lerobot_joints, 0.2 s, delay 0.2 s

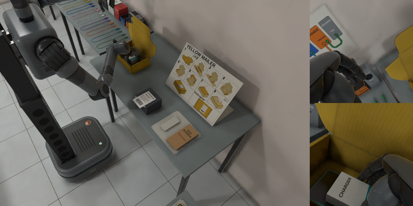R joints 22 14 -47 90 4 -59 61, 574 31 35, -1 28 -96, 100 3 0, 52, tips 17 11 124, 26 79 125, 6 79 125, -16 80 121. L joints 18 67 -12 131 49 -79 52, 548 264 305, 8 -8 -99, -100 -4 -8, 50, tips 17 -13 123, 27 -80 125, 6 -80 125, -16 -80 121. Torso joints 714. Base. Camera -12 -1083 1125, 35 50 -79, 83 -56 1
{"right_j1.pos": 22.1, "right_j2.pos": 14.4, "right_j3.pos": -46.8, "right_j4.pos": 90.0, "right_j5.pos": 4.3, "right_j6.pos": -59.5, "right_j7.pos": 60.5, "right_grip.pos": 54, "right_thumb_x.pos": 17.0, "right_thumb_y.pos": 10.7, "right_thumb_z.pos": 123.7, "right_index_x.pos": 26.5, "right_index_y.pos": 79.0, "right_index_z.pos": 124.9, "right_middle_x.pos": 5.6, "right_middle_y.pos": 79.3, "right_middle_z.pos": 124.6, "right_ring_x.pos": -15.5, "right_ring_y.pos": 79.9, "right_ring_z.pos": 121.1, "left_j1.pos": 17.8, "left_j2.pos": 67.3, "left_j3.pos": -11.6, "left_j4.pos": 131.2, "left_j5.pos": 48.5, "left_j6.pos": -78.6, "left_j7.pos": 52.1, "left_grip.pos": 52, "left_thumb_x.pos": 16.7, "left_thumb_y.pos": -13.3, "left_thumb_z.pos": 123.4, "left_index_x.pos": 26.5, "left_index_y.pos": -79.5, "left_index_z.pos": 124.8, "left_middle_x.pos": 5.6, "left_middle_y.pos": -80.2, "left_middle_z.pos": 124.6, "left_ring_x.pos": -15.5, "left_ring_y.pos": -80.0, "left_ring_z.pos": 121.2, "t1.pos": 713.6, "forward.pos": 0.0, "left.pos": 0.0, "turn_left.pos": 0.0}

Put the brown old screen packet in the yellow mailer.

{"right_j1.pos": 22.1, "right_j2.pos": 14.4, "right_j3.pos": -46.8, "right_j4.pos": 90.1, "right_j5.pos": 4.3, "right_j6.pos": -59.5, "right_j7.pos": 60.5, "right_grip.pos": 73, "right_thumb_x.pos": 16.9, "right_thumb_y.pos": 3.5, "right_thumb_z.pos": 123.7, "right_index_x.pos": 27.5, "right_index_y.pos": 90.0, "right_index_z.pos": 124.9, "right_middle_x.pos": 5.6, "right_middle_y.pos": 90.3, "right_middle_z.pos": 124.7, "right_ring_x.pos": -16.5, "right_ring_y.pos": 89.9, "right_ring_z.pos": 121.1, "left_j1.pos": 17.8, "left_j2.pos": 67.3, "left_j3.pos": -11.6, "left_j4.pos": 131.2, "left_j5.pos": 48.5, "left_j6.pos": -78.7, "left_j7.pos": 52.1, "left_grip.pos": 52, "left_thumb_x.pos": 16.8, "left_thumb_y.pos": -13.2, "left_thumb_z.pos": 123.4, "left_index_x.pos": 26.6, "left_index_y.pos": -79.7, "left_index_z.pos": 124.8, "left_middle_x.pos": 5.6, "left_middle_y.pos": -80.2, "left_middle_z.pos": 124.6, "left_ring_x.pos": -15.8, "left_ring_y.pos": -80.1, "left_ring_z.pos": 121.2, "t1.pos": 713.6, "forward.pos": 0.0, "left.pos": 0.0, "turn_left.pos": 0.0}
